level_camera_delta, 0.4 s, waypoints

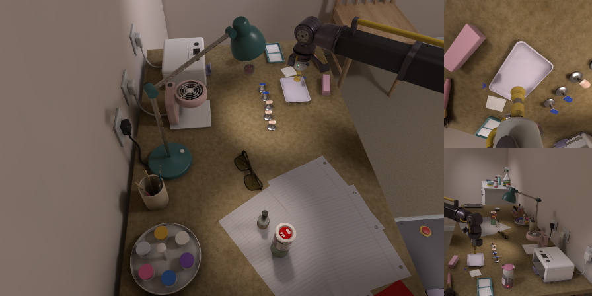R 250 749 849, 0 100 0, -60 0 -80, 40. Camera 1555, -2 81 59, 100 2 0

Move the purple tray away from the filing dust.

R499550497500500500460
